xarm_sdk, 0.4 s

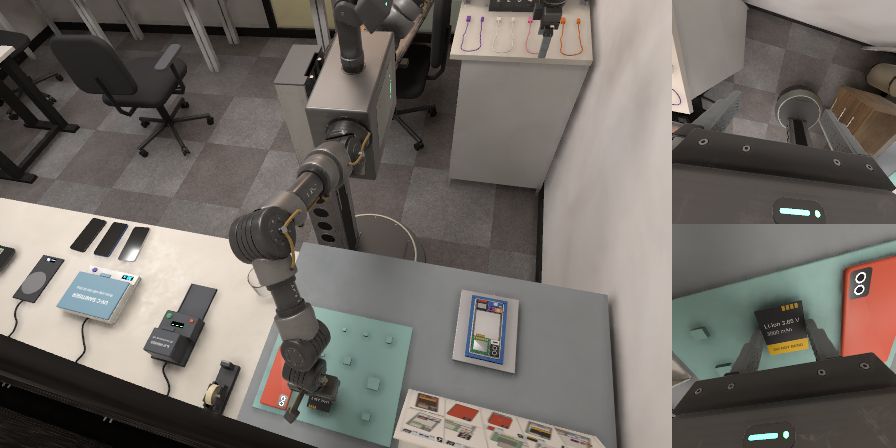R 111 -783 28, 0 -1 -100, -100 2 0, 59. L 560 303 302, 0 0 -100, 0 -100 0, 110. Base. Camera 364 -984 1128, -26 52 -81, 96 25 -14
right.set_servo_cartesian([111.2, -783.3, 28.1, 179.9, -0.4, -91.2])
right.set_gripper_position(452)
left.set_servo_cartesian([559.9, 303.0, 301.6, -180.0, -0.1, 0.0])
left.set_gripper_position(850)
base.move(0.0, 0.0, 0.0)

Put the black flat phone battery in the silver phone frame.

right.set_servo_cartesian([112.0, -782.7, 37.8, 179.9, -0.4, -91.2])
right.set_gripper_position(424)
left.set_servo_cartesian([560.0, 303.2, 301.5, -180.0, -0.1, 0.0])
